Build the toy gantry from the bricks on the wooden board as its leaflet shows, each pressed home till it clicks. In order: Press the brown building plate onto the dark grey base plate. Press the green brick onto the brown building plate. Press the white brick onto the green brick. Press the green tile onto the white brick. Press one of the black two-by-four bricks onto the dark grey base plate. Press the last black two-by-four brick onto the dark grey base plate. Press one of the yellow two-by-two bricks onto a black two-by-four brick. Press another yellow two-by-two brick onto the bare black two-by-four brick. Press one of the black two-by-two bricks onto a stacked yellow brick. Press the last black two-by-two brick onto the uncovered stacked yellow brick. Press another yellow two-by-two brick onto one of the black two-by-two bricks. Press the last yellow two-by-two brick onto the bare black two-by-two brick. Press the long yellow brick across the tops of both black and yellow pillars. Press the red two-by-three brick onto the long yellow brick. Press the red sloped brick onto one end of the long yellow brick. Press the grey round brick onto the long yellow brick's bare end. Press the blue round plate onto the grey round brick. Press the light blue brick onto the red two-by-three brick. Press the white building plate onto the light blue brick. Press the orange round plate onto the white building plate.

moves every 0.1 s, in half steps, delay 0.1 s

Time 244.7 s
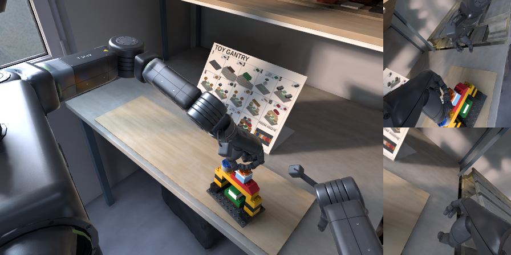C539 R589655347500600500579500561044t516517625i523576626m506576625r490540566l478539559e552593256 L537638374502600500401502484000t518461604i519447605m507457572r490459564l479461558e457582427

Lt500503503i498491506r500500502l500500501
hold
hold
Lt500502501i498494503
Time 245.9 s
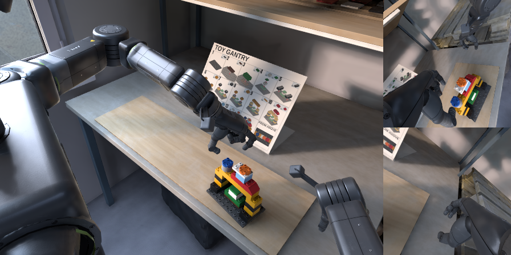C539 R589655347500600500579500561044t516517625i523576626m506576625r490540566l478539559e552593256 L526628385501600500401501484040t515490615i515414616m507457574r490459566l479461560e445576434

L427470566i500501500
L427472566501500502500
L430478563
L438486554
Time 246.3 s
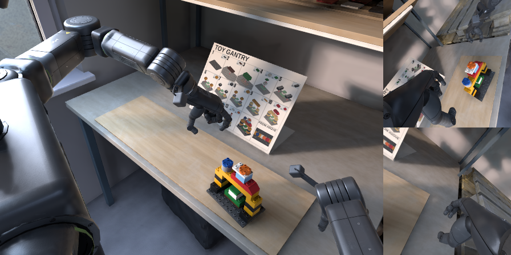C539 R589656347500600500579500561044t516517625i523576626m506576625r490540566l478539559e551592256 L512622398501600500401501484039t515490616i515415616m507457574r490459566l479461560e425572441

L454496539499500503500
L472504522
L487506511
hold
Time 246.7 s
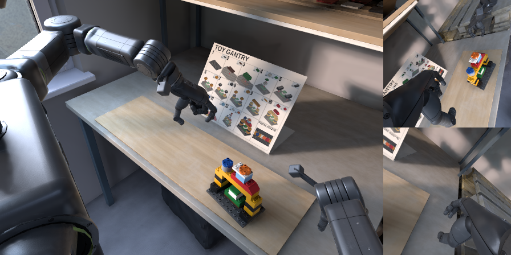C539 R589655347500600500579500561044t516517625i523576626m506576625r490540566l478539559e551592256 L503622406500600500401499484039t515490616i515415616m507457574r490459566l479461560e412573442

hold
hold
hold
hold
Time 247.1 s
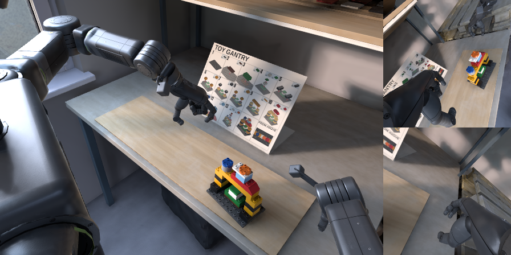C539 R589655347500600500579500561044t516517625i523576626m506576625r490540566l478539559e551592256 L503622406499600500401499484039t515490616i515415616m507457574r490459566l479461560e411573442

L499498498
hold
L499498498
hold
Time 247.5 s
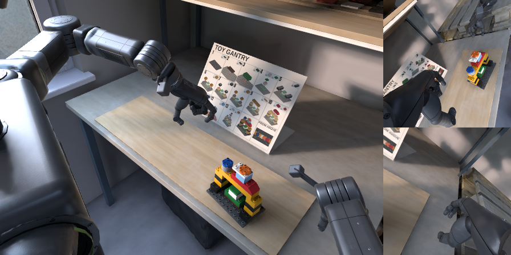C539 R589655347500600500579500561044t516517625i523576626m506576625r490540566l478539559e551592256 L503622406499600500401499484039t515490616i515415616m507457574r490459566l479461560e411573442

hold
hold
hold
hold
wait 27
done
